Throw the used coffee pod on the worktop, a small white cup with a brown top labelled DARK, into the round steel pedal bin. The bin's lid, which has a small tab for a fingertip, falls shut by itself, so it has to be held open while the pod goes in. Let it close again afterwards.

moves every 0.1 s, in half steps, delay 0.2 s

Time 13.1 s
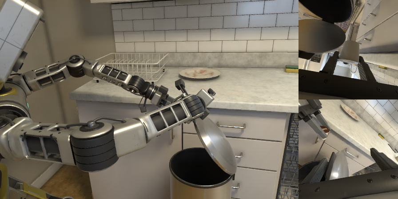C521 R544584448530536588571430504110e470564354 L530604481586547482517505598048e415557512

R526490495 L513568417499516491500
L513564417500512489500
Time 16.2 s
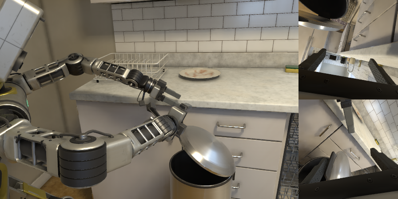C521 R524602452541529586546411508110e465567345 L528596489586549488511504599110e413555517

R463586507494500472500e508544514
R469580507494500472500e513538522
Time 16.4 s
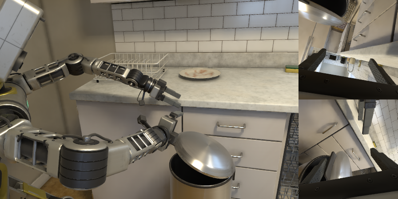C521 R518611454544525586534407510110e466570346 L528596489586549488511504599110e413556517

R481564504496500477500
R489548502498500484500
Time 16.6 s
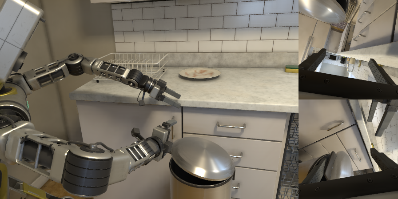C521 R514620454547522585524404512110e467574347 L528596489586549488511504599110e413555517

R494528500498500489500
R495516502497500492500
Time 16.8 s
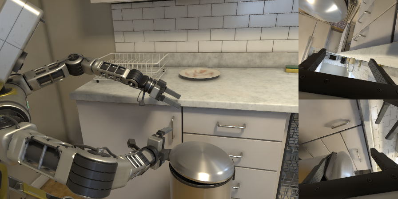C521 R512628455549519585515402514110e468578349 L528597489586549488511504599110e413556517

R500510500498500495500
R500510500
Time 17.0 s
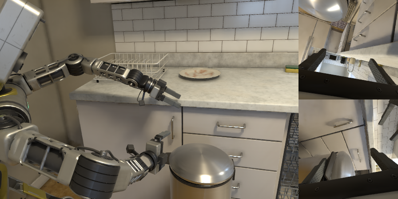C521 R511631455549518585511402514110e468580351 L528596489586549488511504599110e413556517

R500510500
R500510500
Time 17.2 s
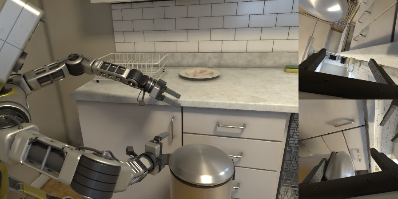C521 R511632455550517585509402515110e469581351 L528596489586549488511504599110e413556517

R500510500
R498510499
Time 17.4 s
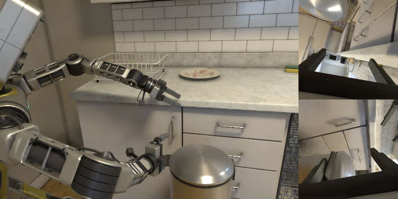C521 R511633455550517585508401515110e469581352 L528596489586549488511504599110e413556517

R490512494
R476512484
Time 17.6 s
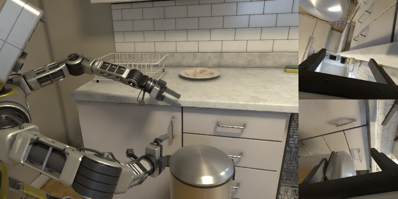C521 R511634455550517585508401515110e469582352 L528596489586549488511504599110e413556517

R455504472
R440494462
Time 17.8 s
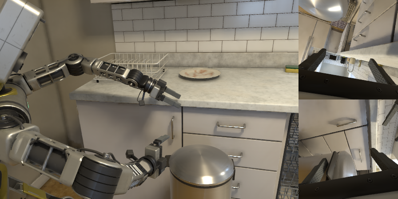C521 R510635455550517585508401515110e469582352 L528596489586549488511504599110e413556517

R436482460
R441478464
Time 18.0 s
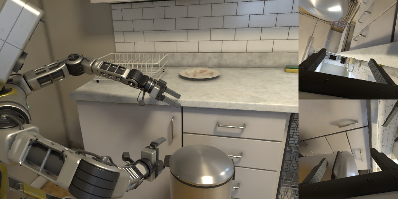C521 R505636452550517585508402515110e467583349 L528596489586549488511504599110e413556517

R454478474
R470484484
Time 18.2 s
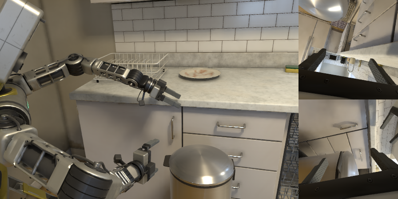C521 R498634447550518585509402515110e464582343 L528596489586549488511504599110e413556517

R486492492
hold
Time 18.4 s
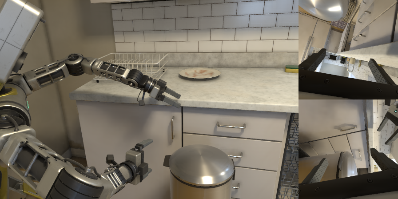C521 R493632444550517585509402515110e460581339 L528596489586549488511504599110e413556517

hold
hold
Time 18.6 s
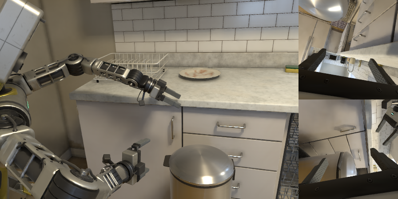C521 R491631443550517585508402515110e459581337 L528596489586549488511504599110e413556517

hold
hold
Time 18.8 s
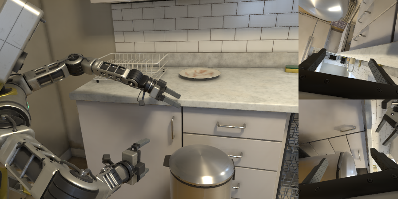C521 R491631443550517585508402515110e459581337 L528596489586549488511504599110e413556517

hold
hold
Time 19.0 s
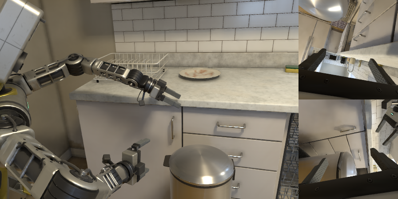C521 R491631443550517585508402515110e459581337 L528596489586549488511504599110e413556517

hold
hold
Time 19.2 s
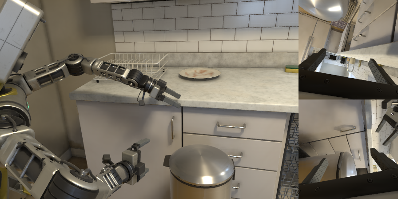C521 R491631443550517585508402515110e459581337 L528596489586549488511504599110e413556517

hold
hold
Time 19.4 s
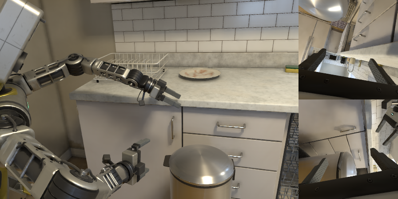C521 R491631443550517585508402515110e459581337 L528596489586549488511504599110e413556517

done
